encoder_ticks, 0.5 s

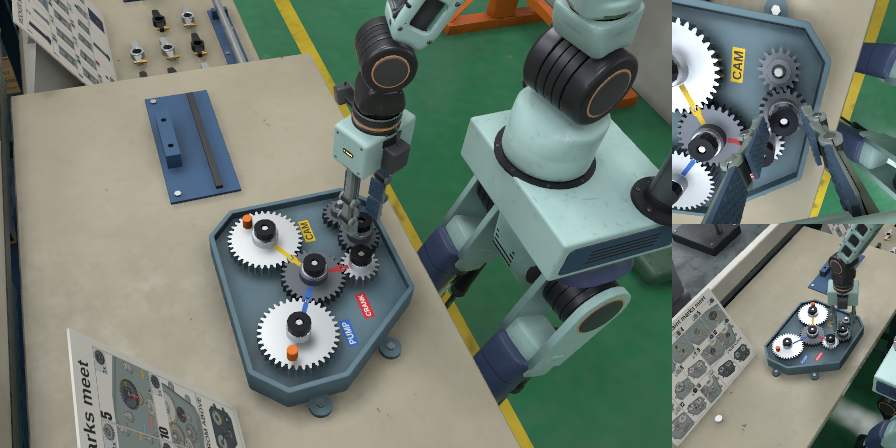R joints -12 9 -20 145 6 26 -127, 299 -32 101, 0 0 -100, -91 -41 1, 40. Torso joints 405. Base. Camera 605 551 828, -27 -60 -75, -94 34 7
1908,2150,1825,3703,2119,2349,600,40,405,0,0,2048

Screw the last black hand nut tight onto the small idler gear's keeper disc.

1908,2150,1825,3703,2120,2349,600,18,405,0,0,2048
